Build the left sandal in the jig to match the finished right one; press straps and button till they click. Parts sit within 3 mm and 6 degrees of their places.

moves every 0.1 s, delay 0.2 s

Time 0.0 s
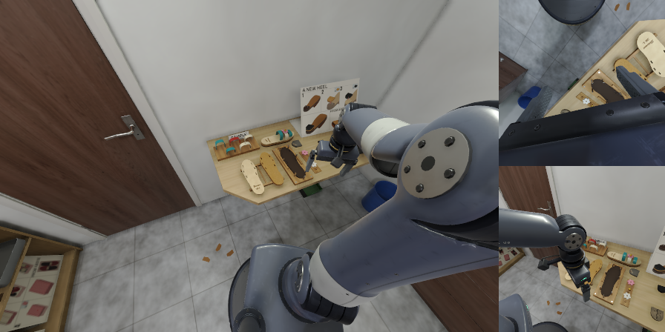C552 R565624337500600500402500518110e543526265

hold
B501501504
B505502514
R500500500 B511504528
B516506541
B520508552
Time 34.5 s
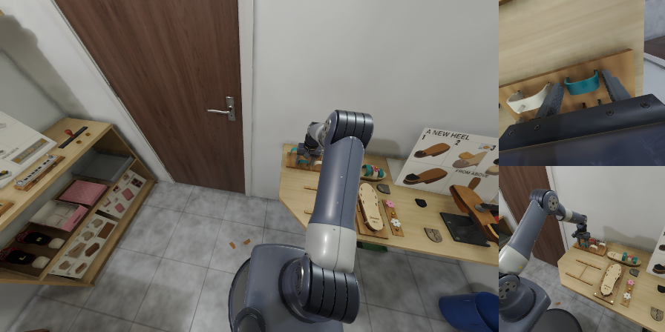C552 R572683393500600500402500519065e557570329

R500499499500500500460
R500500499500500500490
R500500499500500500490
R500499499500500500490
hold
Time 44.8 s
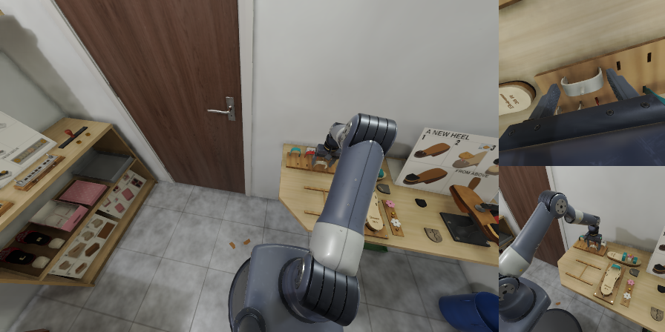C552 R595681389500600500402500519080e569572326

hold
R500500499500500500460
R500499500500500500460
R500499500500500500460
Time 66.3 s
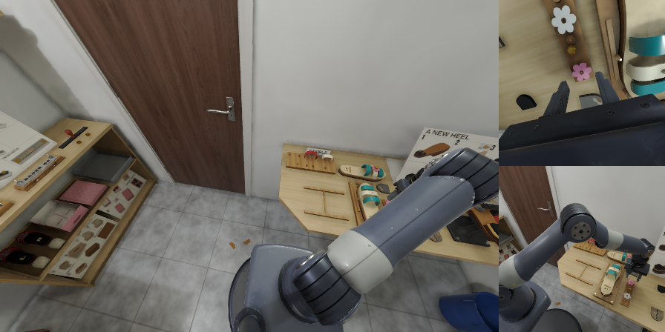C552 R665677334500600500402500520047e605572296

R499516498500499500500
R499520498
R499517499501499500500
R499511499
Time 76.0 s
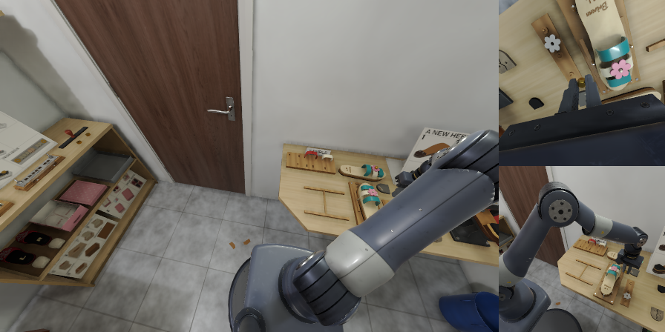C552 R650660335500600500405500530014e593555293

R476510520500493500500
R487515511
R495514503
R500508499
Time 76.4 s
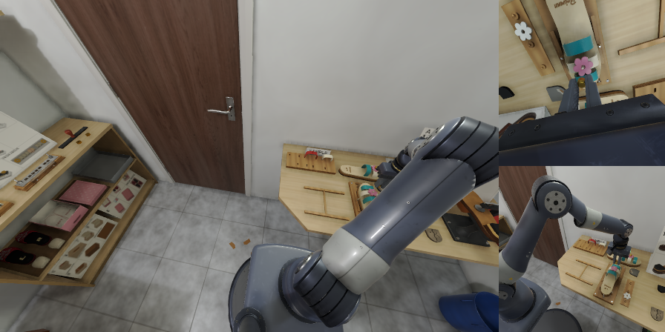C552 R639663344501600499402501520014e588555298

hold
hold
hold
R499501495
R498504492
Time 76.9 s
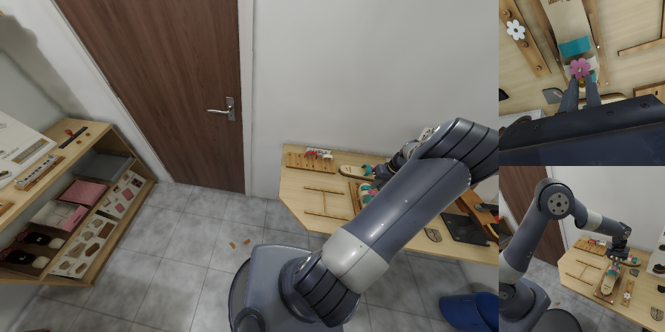C552 R639665344500600500402500520014e589556299

R498506491501499501500
R498506492
R499507495500500500500
R499507498
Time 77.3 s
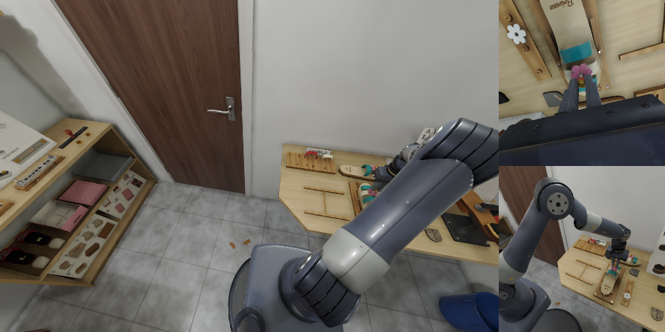C552 R639667341499600500402499519014e589555297

R499507500
R500507500
hold
hold
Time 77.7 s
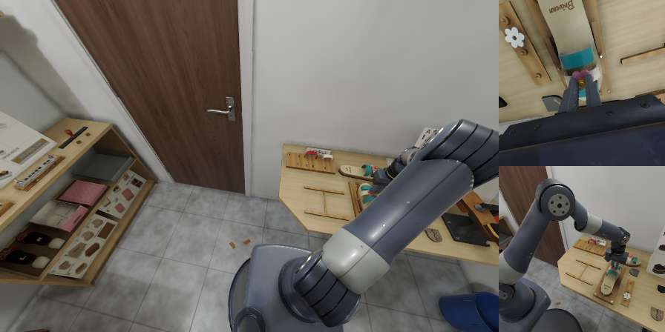C552 R639669341500600500402500519014e590556298

R499503499
R499500499
R500498499
R500495499
hold
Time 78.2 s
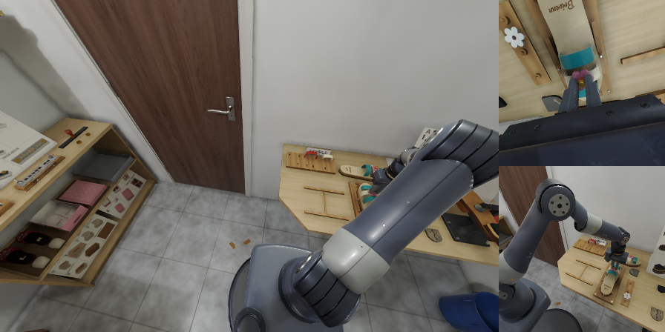C552 R639669341500600500402500519014e590556298

hold
R499498500
hold
hold
hold
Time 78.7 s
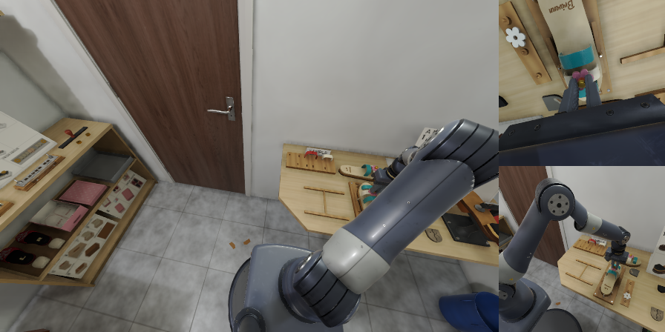C552 R639668341500600500402500519014e590556298

R500501499
R500502499500500500511
hold
R499500500
hold
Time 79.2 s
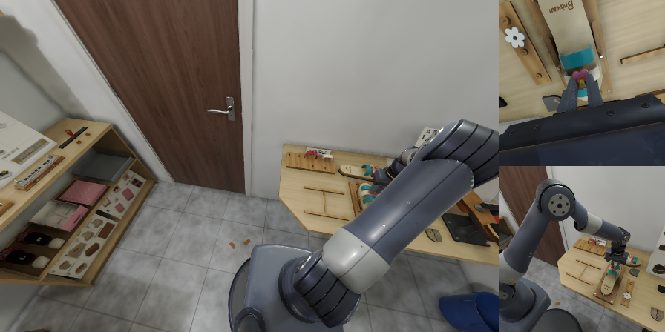C552 R639669341500600500402500519025e590556298

hold
hold
R499494499
R499487499500500500503
R498476498
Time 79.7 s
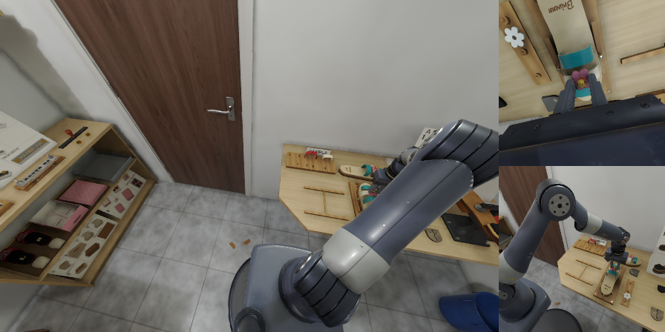C552 R639668341500600500402500519025e589556298

R497467496500500500511
R491462491
R486461486500500500514
R484466483
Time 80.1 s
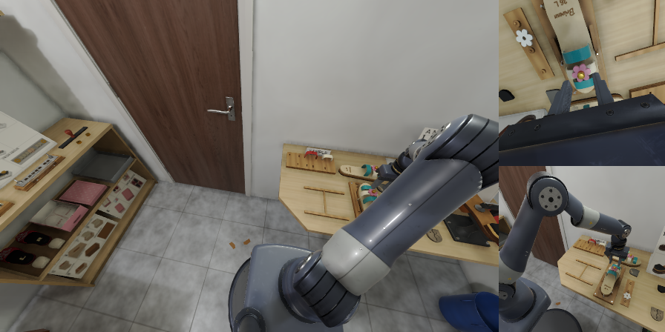C552 R637656339500600500402500519039e584549293

R484472484500500500507
R488480488
R492488492
R497494496
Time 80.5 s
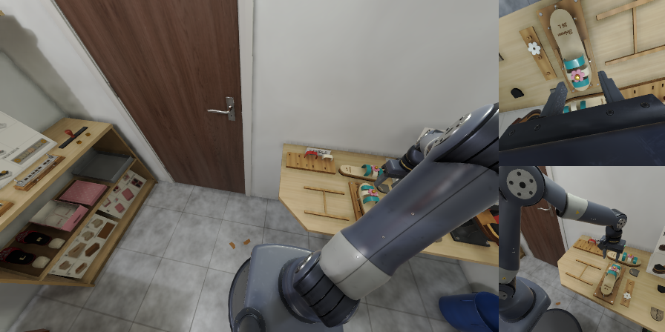C552 R631643333500600500402500519055e576540285

hold
hold
hold
hold
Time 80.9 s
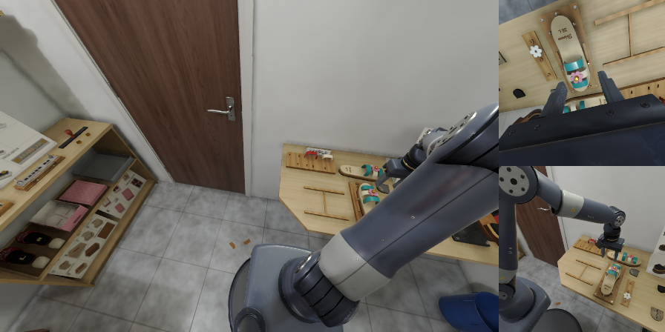C552 R630642332500600500402500519055e575539284

hold
hold
hold
hold
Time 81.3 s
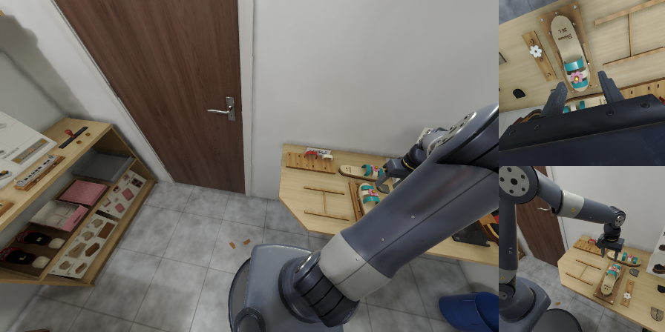C552 R630642332500600500402500519055e575539284

hold
hold
hold
hold
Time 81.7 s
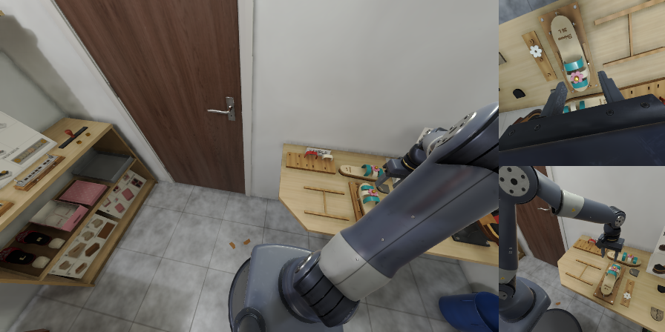C552 R630642332500600500402500519055e575539284

done
